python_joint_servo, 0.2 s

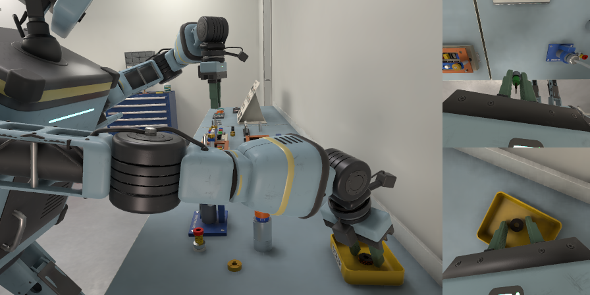R joints 110 2 -93 30 -86 54 -14, 751 -50 20, 35 30 -89, 64 -77 0, 38. L joints 146 64 -91 113 111 -107 42, 426 325 275, -1 0 -100, -18 -98 0, 16. Torso joints 378. Base. Camera 542 -631 386, -11 96 -25, 99 10 -4
right.servo_j([1.923, 0.029, -1.618, 0.527, -1.493, 0.947, -0.239])
right.gripper.move(0.038)
left.servo_j([2.542, 1.114, -1.582, 1.970, 1.932, -1.860, 0.726])
left.gripper.move(0.016)
torso.move(0.378)
base.move(0.000, 0.000, 0.000)

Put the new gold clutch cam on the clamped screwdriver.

right.servo_j([1.926, 0.032, -1.619, 0.533, -1.494, 0.949, -0.235])
left.gripper.move(0.000)
